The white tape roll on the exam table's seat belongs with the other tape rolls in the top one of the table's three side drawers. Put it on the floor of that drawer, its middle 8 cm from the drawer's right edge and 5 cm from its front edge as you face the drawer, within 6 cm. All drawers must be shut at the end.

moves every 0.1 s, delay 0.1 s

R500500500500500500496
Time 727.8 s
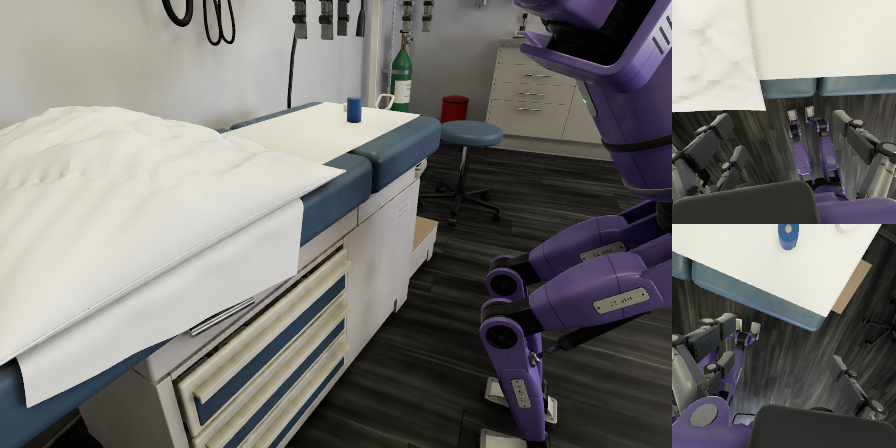C528 R561513570500600500539500592128e642473585 L497512474500600500539500592128e510464392

R495503505500502500500
R488508513500505500489
R479514522500508500500
R471519529500510500482
R467522533500512500500
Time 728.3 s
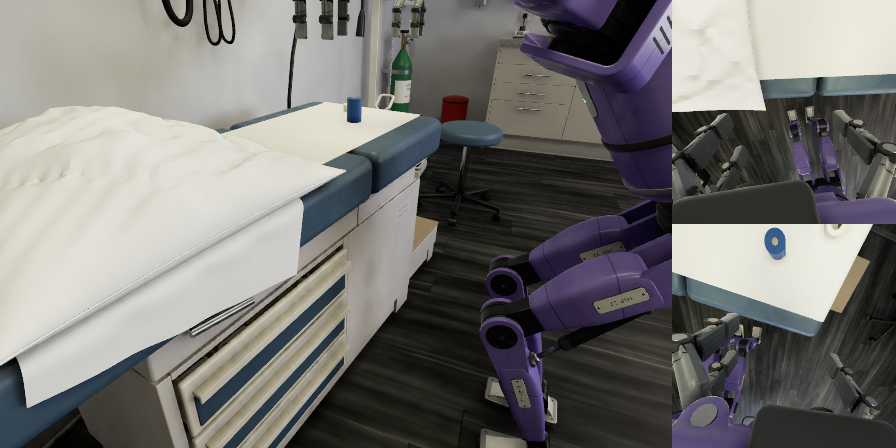C528 R554517577500600500547500588115e638473586 L497512474500600500539500592128e510464392

R467524535501513501492
R467525535501513501500
R468525534501513501491e470501499
R468527533501513501500e468502498
R468528533501513501492
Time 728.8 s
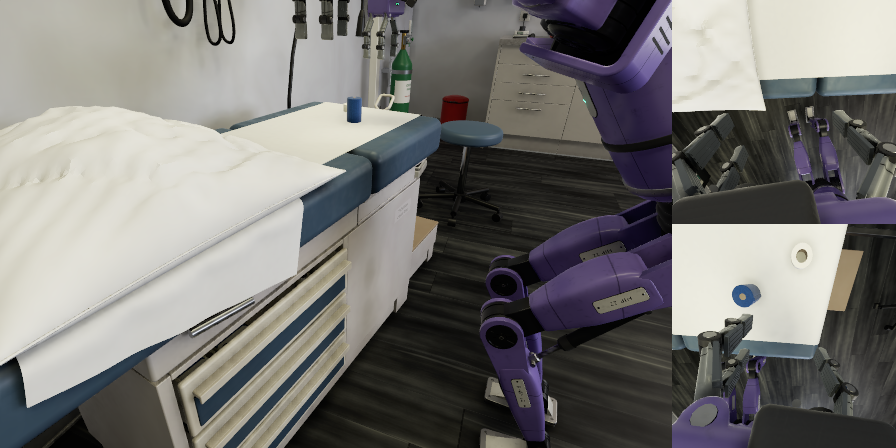C528 R534532598500600499569500572095e617474586 L497512474500600500539500592128e510464392

R469530532501513501500
R469531531501513501495
R472529529502512501500
R476525525502510500497
R481519520501508501500
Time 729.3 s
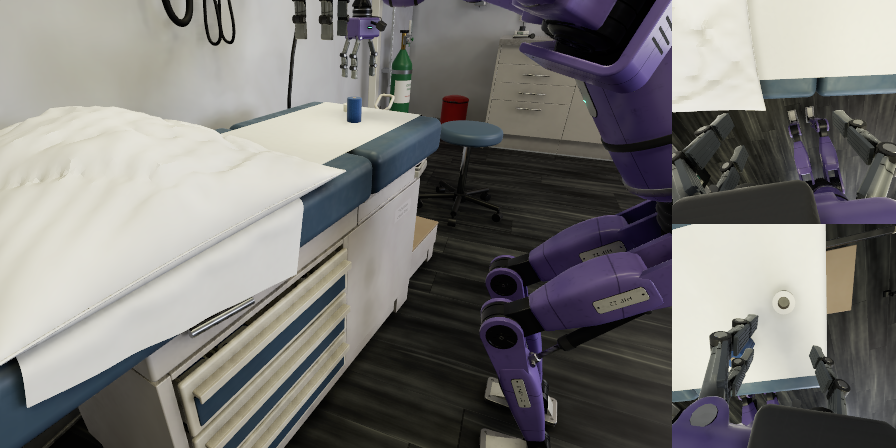C528 R520547613501600499583500555082e600481583 L497512474500600500539500592128e510463392

R486514514501505501500
R492508508501503501500
hold
hold
hold
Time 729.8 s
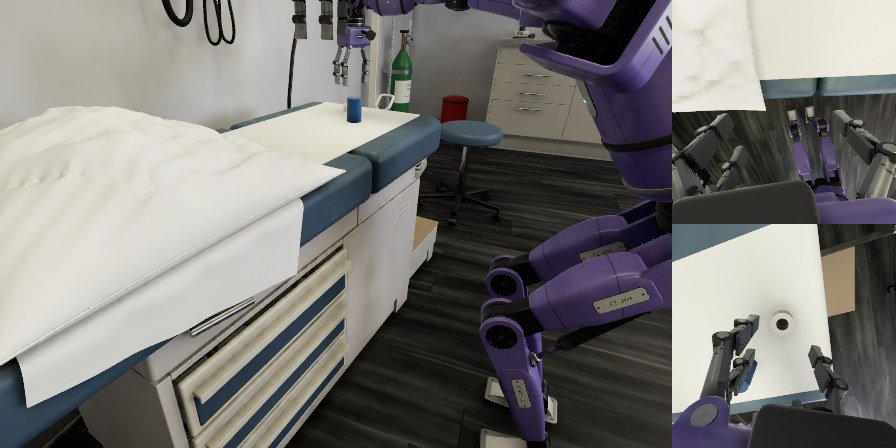C528 R515552618500600499587500549080e589486580 L497512474500600500539500592128e510464392

R499501500501500500494 L500501499500500500497
R499510501 L501506491500499500500
R498519501500500500488 L503513481500498500490
R498526501 L504520470500497500500
R497528501 L505524463500496500483
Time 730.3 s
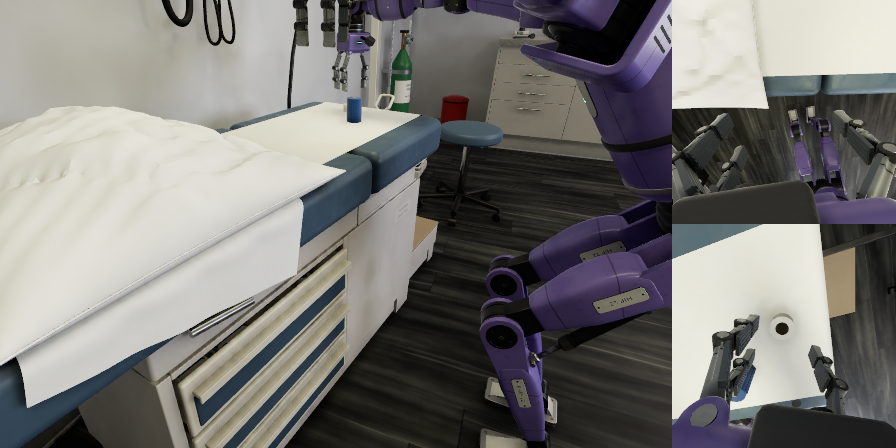C528 R514558619500600500587500549078e589488580 L498516468500600500537500593127e511465387

R499527501 L506527459500496500500
R499524500 L506528458500496500491
R500519500 L506528457500496499500e520508459
R500514500500500500460 L506527457500496499492
R500507500500500500460 L506527457500496500500
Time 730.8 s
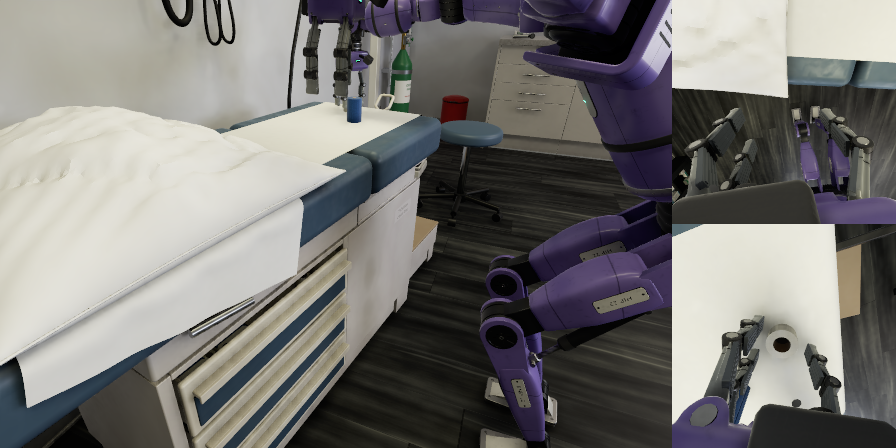C528 R513572619500600500587500549061e586496580 L501533443500600501529500596097e521472360

R500503500500500500460 L506528457500496500492
R500500500500500500460 L506528458499496500500
R500500500500500500490 L506528458499496499493
R500500500500500500490 L506528458500496499500
R500500500500500500490 L506529459500496500491
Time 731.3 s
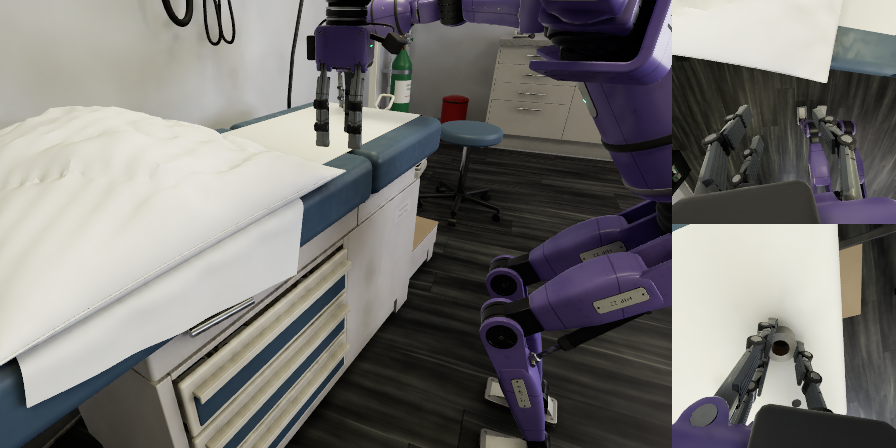C528 R513573619500600500587500549032e586496580 L504547421500600501522499598083e534476345

L504532461500495500500
L503535464500495500490
L502538467499495500500
R500498500 L500539471500495501495
R501488499 L498536477503494502500
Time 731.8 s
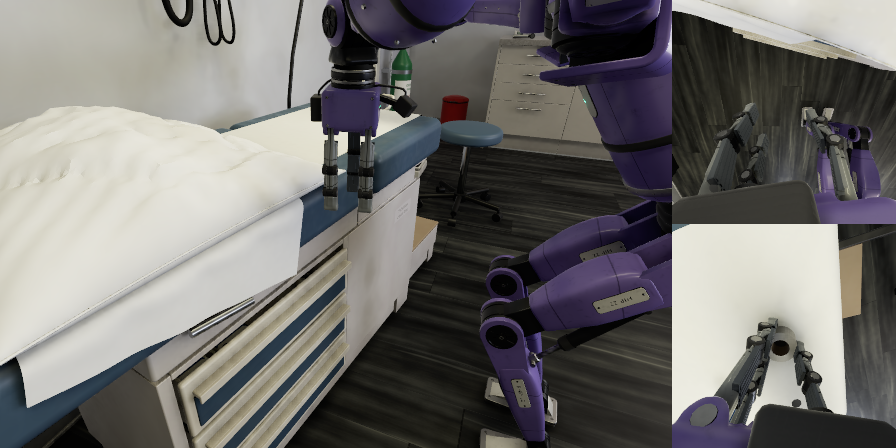C528 R513572619500600500587500549031e586496580 L506567401500600501513499599064e549477334

R502475499 L497532483507493504500e514501493
R503464498 L497527489511493505500e517501491
R503458498 L497522493513492506500e519499491
R503458498500500500500 L497521496514492507500
R503463499e505480498 L496522497515492508500
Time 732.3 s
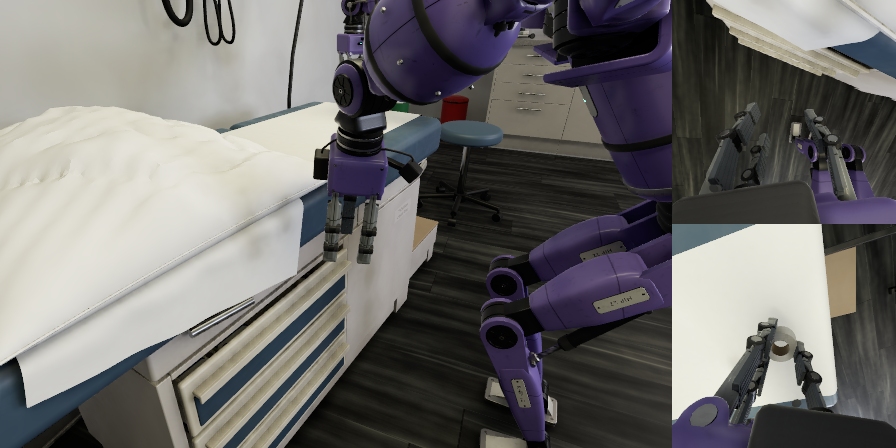C528 R515555618500600500587500549031e590489580 L505583394491598518500482598062e557477330

R502472499 L495522497515491508500
R501480499 L495522498514491507497
R500491499 L494522500514492506500
R500498500 L493523501514492507500
L493524501514491507500
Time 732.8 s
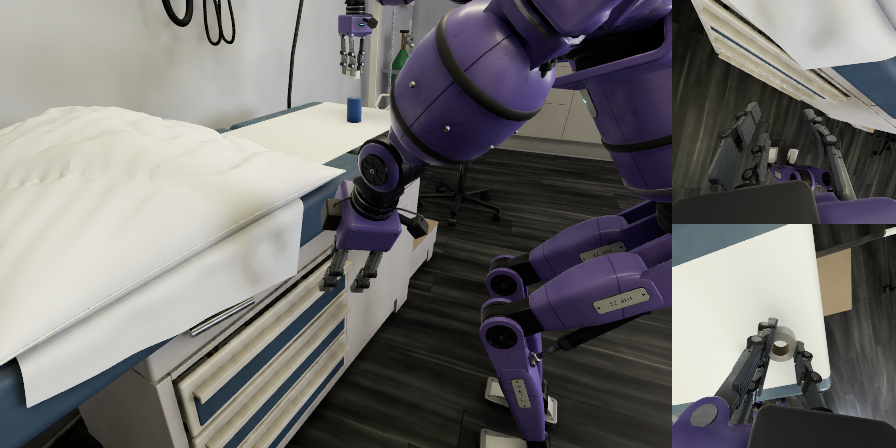C528 R515544617500600500587500549031e591482580 L502596392473587541489455589059e559477330

L494523503515492507500
L493524503515492507500
L492525504514492507500
L491525505514491507500e464530517
L492526506514491506497e472540514
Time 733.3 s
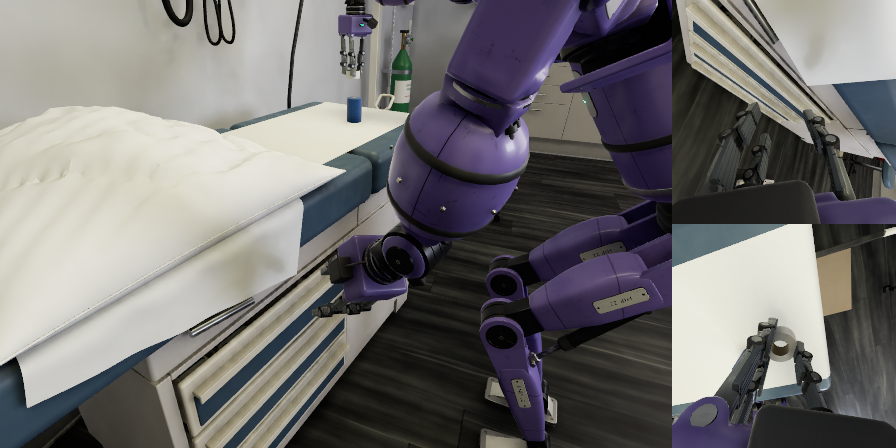C528 R515544617500600500587500549031e591482580 L499610394455569557485431571059e543486336

L493527505514491506500
L492526506514492507500
L492526507514492507500
L492526507514491507496
L492526507514491507500
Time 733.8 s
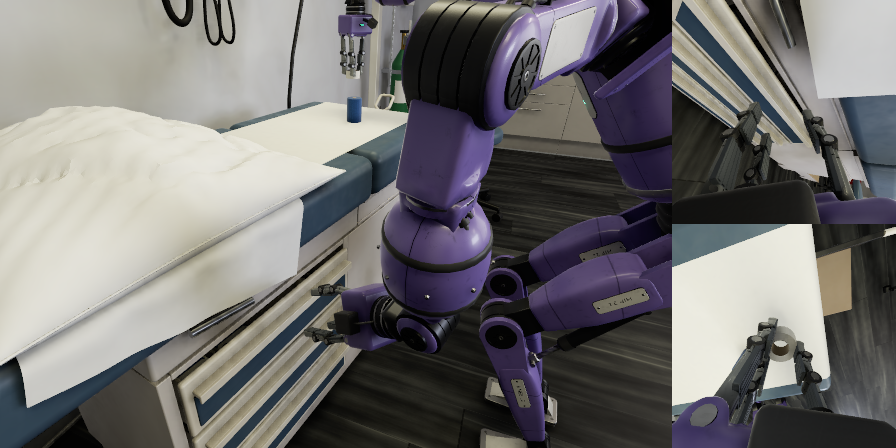C528 R515544617500600500587500549031e591482580 L494626397436542565486411544055e529516346

L492526506514491506500
L492526506514491506500
L492526506514491507500
L492526506514491507500
L493525506514491506497
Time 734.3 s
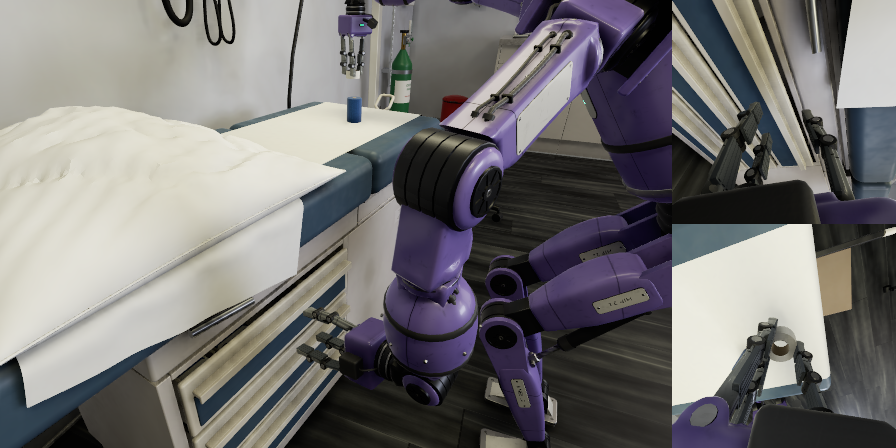C528 R515544617500600500587500549031e591482580 L490639399424518562493402519055e531541354

L494522506512492505500
L495518505509494503500
L496512504506496502500
L497508502504497501500
hold
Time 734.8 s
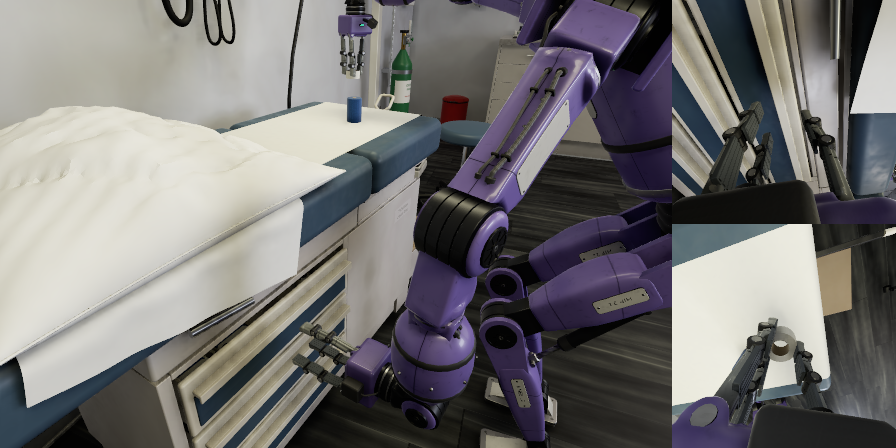C528 R515544617500600500587500549031e591482580 L488648401417500556500400501052e541563364

L499501501500499500500
hold
hold
R503499489500497500500 L492501505e497501508
R507499476500493500500 L483501511
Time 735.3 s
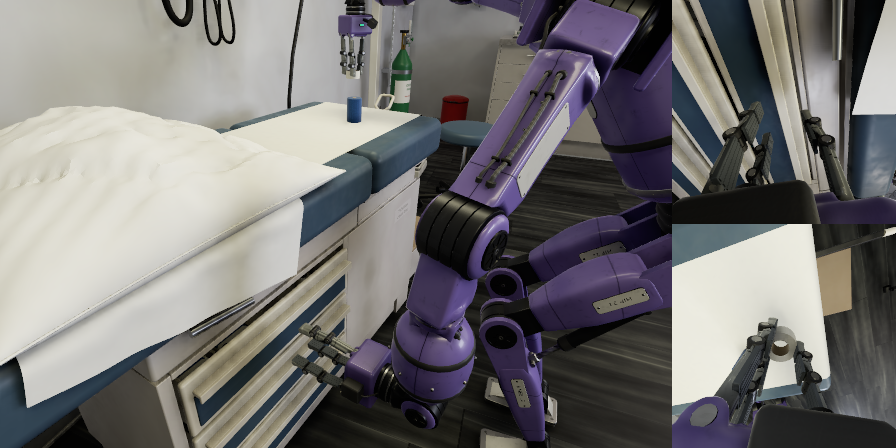C528 R516544617500600500587500550031e591482580 L487649402416500555500400500052e541565365

R511498464500490500500 L479501515
R514498455499488500500 L478502514
R516497450499487500500 L478501515
R516498449499486500500 L480500513500499500460
R516498448498486499500 L485500510500499500460
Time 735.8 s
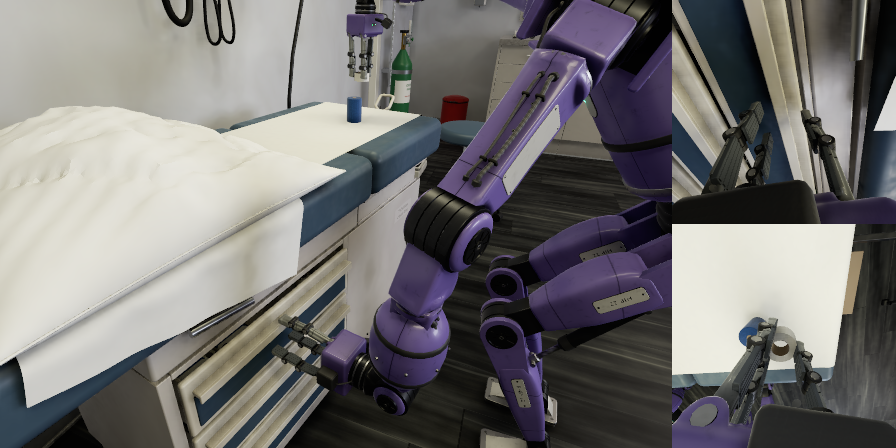C528 R524543591499600502572500569031e608477585 L474650410416499555500400500052e539567373

R516498448498486499500 L488500508500500500460
R515498449499486499500e510493500 L493500504
R515498449499486499500
R515498448499487499500 L500500500500500499460
R516498448499487499500 L500500500500500500470
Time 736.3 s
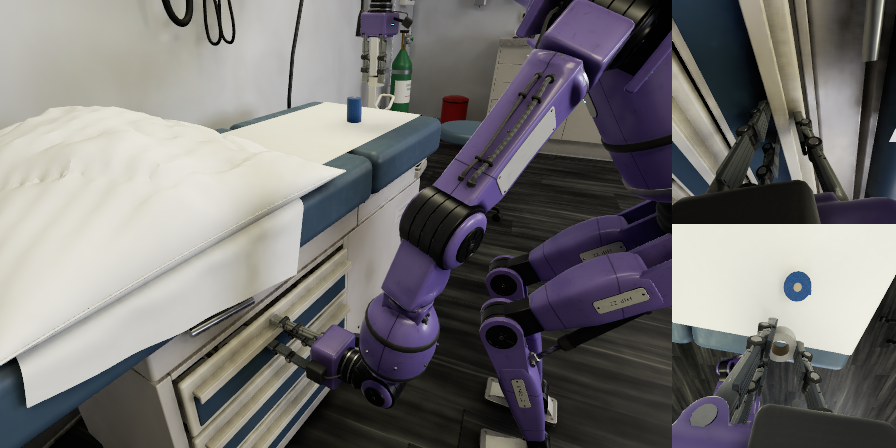C528 R532542565499600501553499585031e613475585 L471650412416500555500400500021e538567375

R516498449499486499500 L500498500500500500500
R515498449499486500500
R514500448499485500500e488494496
R514503448499485499500e482495495 L501498499
R512507448499485499500e476496493 L508498494
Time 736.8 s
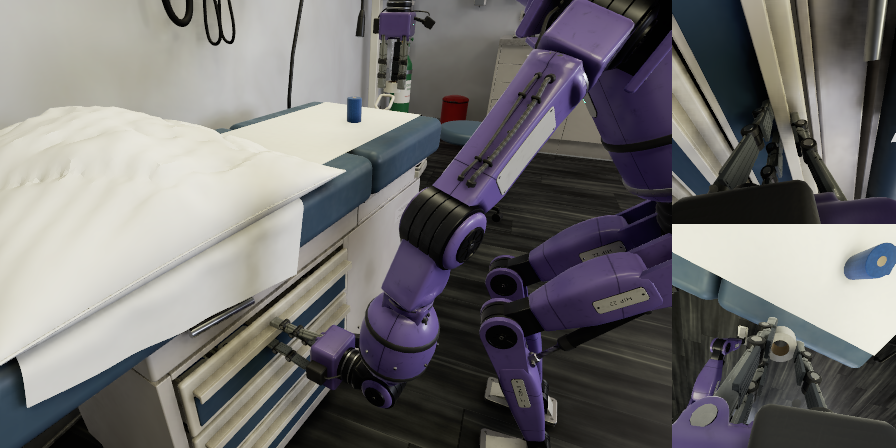C528 R540542537499600501529499596031e611473584 L471650412416500555500400500019e538567375

R510511448499485499500 L518498488
R509513448499484500500 L529498481
R507517449499484500500 L535498477
R504521452499484500500e457505482 L536498476
R502525454499484500500e455507479 L536498476e509498485
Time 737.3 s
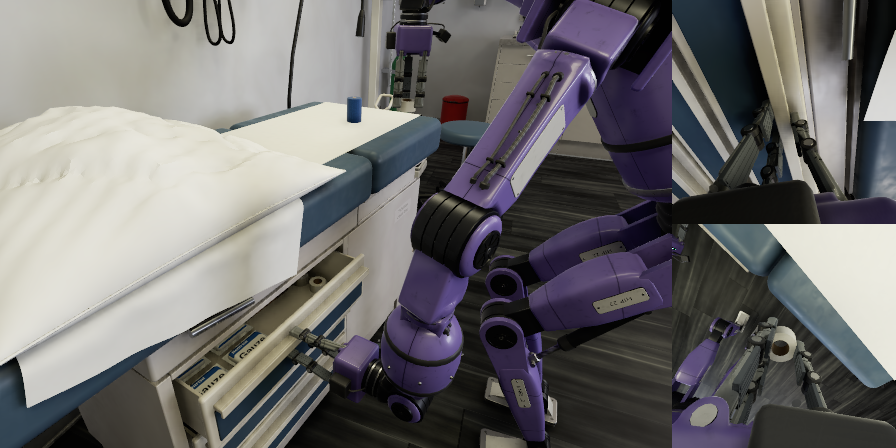C528 R545549508500600501499499600031e593473579 L484650404416500555500400500019e541566368

R500528455499485500500e455512476 L537498476e510498486
R498531457499485500500e455517474 L537498475e512499485
R496534460499485500500e458521472 L537498475e513500485
R494537463499485500500e462525469 L536498475
R492539465499486501500e465527469 L536498476
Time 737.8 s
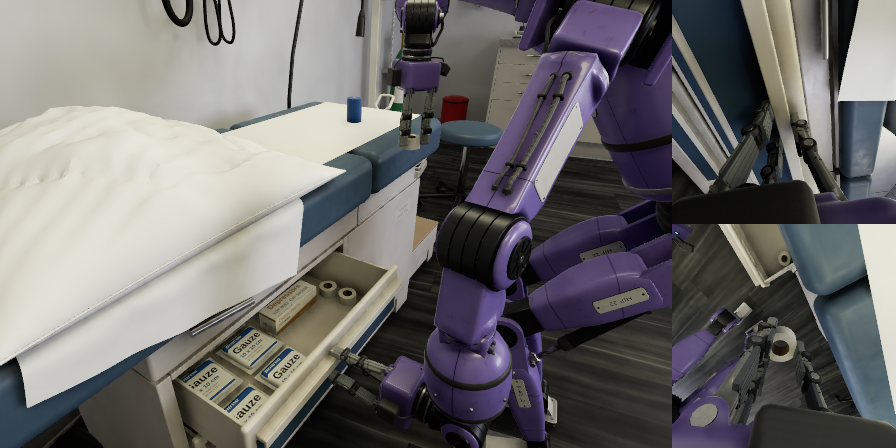C528 R544567484501600500470500595031e568480564 L504650391416500555500400500019e548566361

R490540466499486501500 L534498477
R490540467500486501500 L530498479
R490541468500486501500 L525498483
R490541468499486501500 L518498487
R489541468499486501500 L513498491
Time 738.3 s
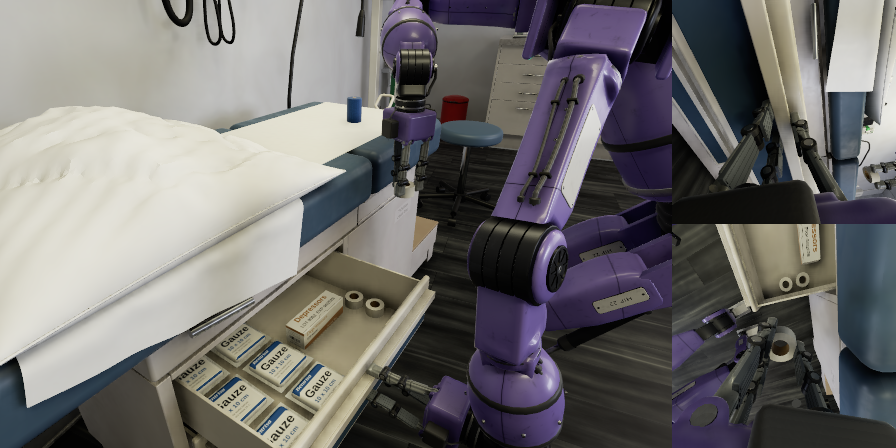C528 R539589465501600501445500583031e550497545 L521650380416500555500400500019e556567355

R489541468500487501500e484527464 L507498495
R490541468500487501500e487526463
R489540469499486501500
R489539470499487501500
R490535473500488501500
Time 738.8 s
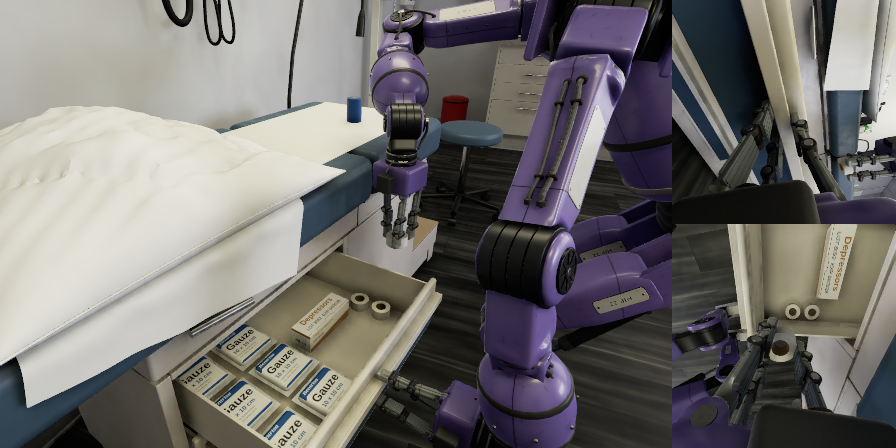C528 R534612447501600500425501566031e542513525 L524650378416500555500400500019e559568354

R492529478500490501500
R494521485500493501500
R495513491500496501500
R497506496
hold
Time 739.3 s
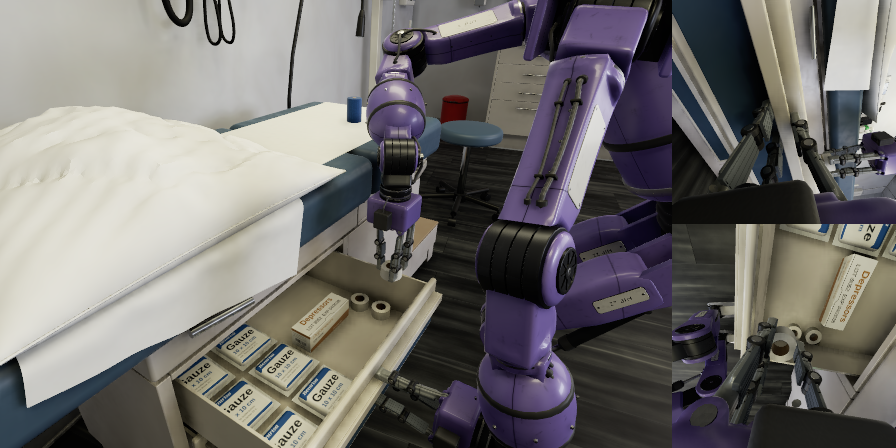C528 R530624437500600500416500555031e541523511 L524650378416500555500400500019e559568354

R500500501
hold
hold
hold
R500511500
R500524500
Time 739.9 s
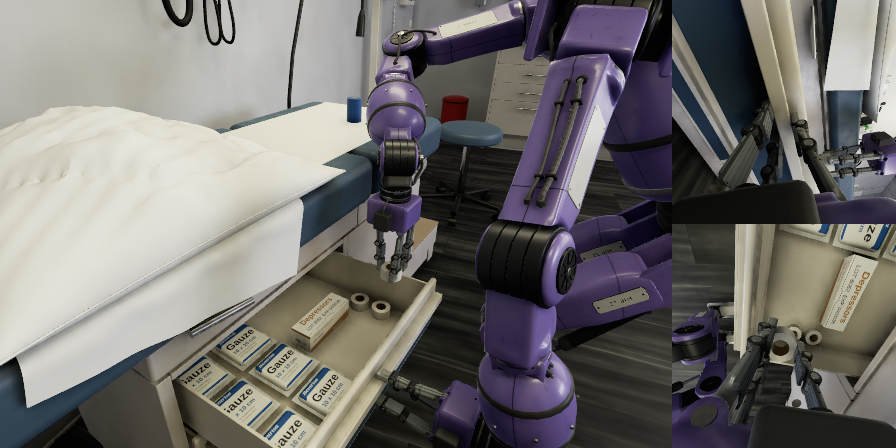C528 R530627437500600500417500555031e542525510 L524650378416500555500400500019e559568354

R501536500
R500544500
R500546500
R501544500
R501538500499499501500
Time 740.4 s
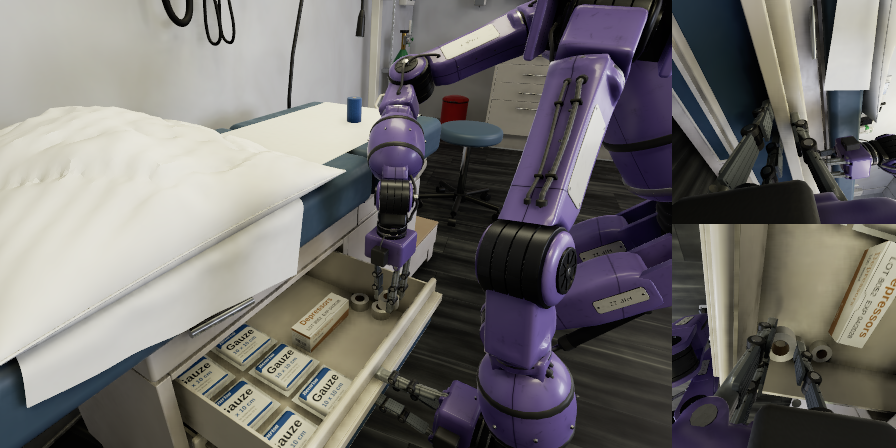C528 R530648437501600501417500555031e546537506 L524650378416500555500400500019e558568354

R500530500
R500524500
R500520501
R500516500
R500513500500500500523
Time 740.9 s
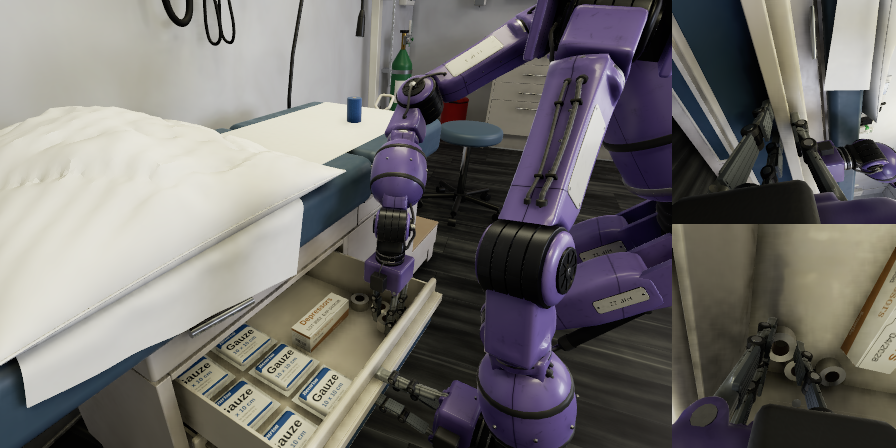C528 R530663437500600500416500554031e551548501 L524650378416500555500400500019e558568354

R500507500
R501502500
hold
hold
hold
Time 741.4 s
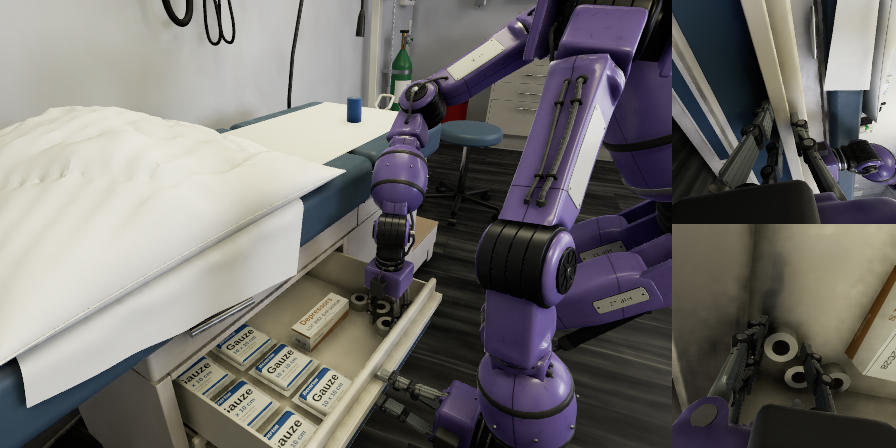C528 R530665437500600500416500554054e553551499 L524650378416500555500400500019e558568354

R500498500
R500491500
R500482500
R500475500
R500470501
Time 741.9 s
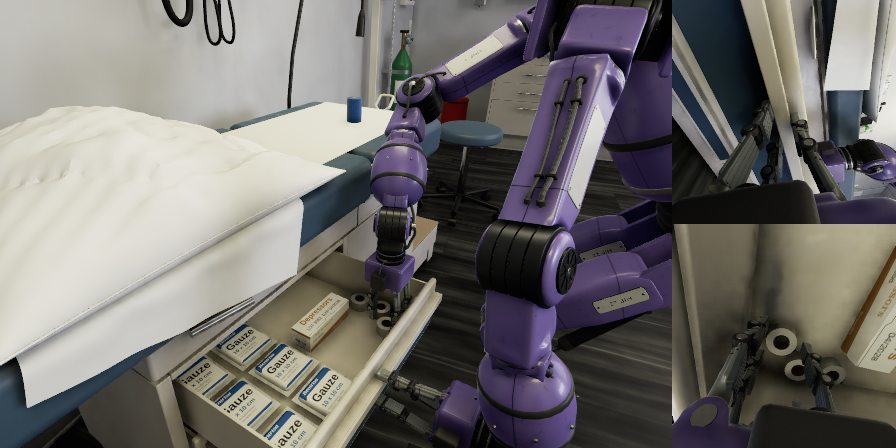C528 R530660437500600500416500554054e551548501 L524650378416500555500400500019e558568354

R500463500
R500457500
R500454500
R500455500
R501461500
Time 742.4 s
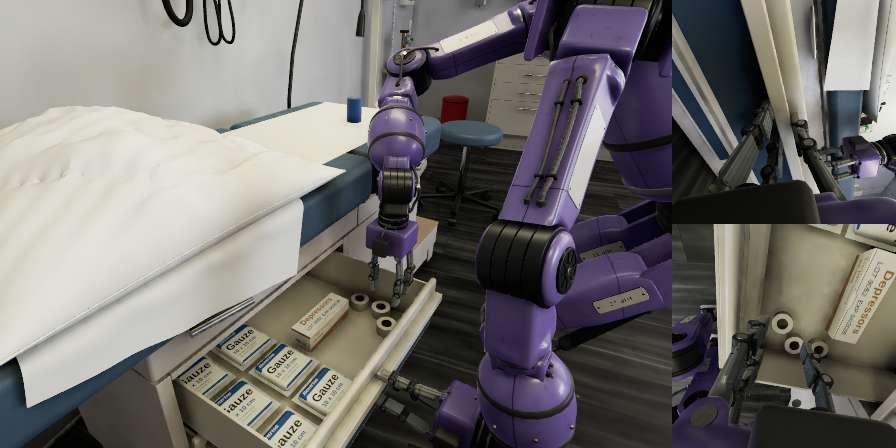C528 R530635437500600500416500554054e543530509 L524650378416500555500400500019e559568354

R501467500
R500476500
R500484500
R500492500
R500498500
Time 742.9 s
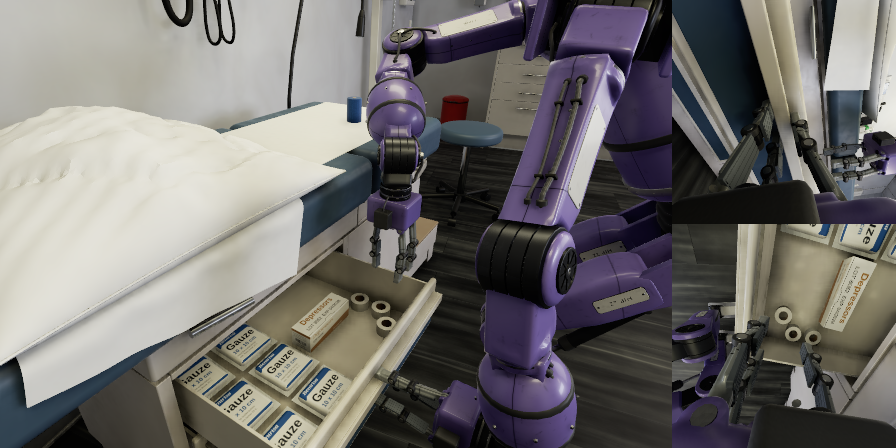C528 R530623437500600500416500554054e541522512 L524650378416500555500400500019e558568354

hold
hold
L490498506
L480498512
L470498519
L465498522
